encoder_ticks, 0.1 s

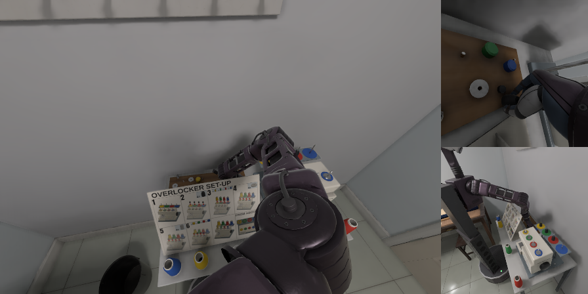R joints 56 58 -113 84 56 -66 134, 322 -399 26, -24 17 -96, -2 -99 -17, 11, tips 13 21 105, 13 53 105, 5 37 62, -8 34 55, -18 33 50. Torso joints 770. Base. Head -45 46. Camera 107 -60 752, 49 -49 -72, -71 -71 0
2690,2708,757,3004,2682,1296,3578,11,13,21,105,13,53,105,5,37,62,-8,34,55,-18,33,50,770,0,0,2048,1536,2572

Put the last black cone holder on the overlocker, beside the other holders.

2699,2719,758,3021,2679,1288,3573,0,14,34,101,15,41,101,5,37,59,-8,34,52,-17,32,48,770,0,0,2048,1538,2572
